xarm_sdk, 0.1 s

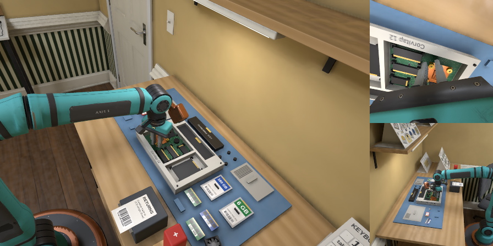R 577 -160 48, 0 0 -100, -25 97 0, 18. Base. Camera 134 -617 743, 60 44 -67, 65 -75 8
arm.set_servo_cartesian([577.0, -159.6, 48.5, 180.0, -0.1, -165.4])
arm.set_gripper_position(140)
base.move(0.0, 0.0, 0.0)

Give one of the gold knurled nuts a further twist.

arm.set_servo_cartesian([577.2, -161.3, 49.3, 179.9, -0.1, -132.9])
